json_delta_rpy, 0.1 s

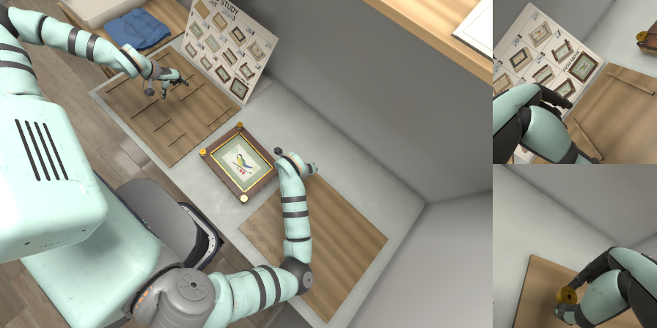R 553 -248 90, 0 -1 -100, 85 -53 0, 11, tips 13 22 104, 13 54 105, 6 38 52. L 449 288 160, 0 0 -100, -98 18 0, 60, tips 13 10 103, 13 -89 104, 5 -36 62. Base. Camera 183 -228 871, 31 18 -93, 68 -73 8

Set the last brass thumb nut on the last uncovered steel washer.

{"right": {"position": {"x": -3.6, "y": 21.4, "z": -2.2}, "grip": 0.00}}
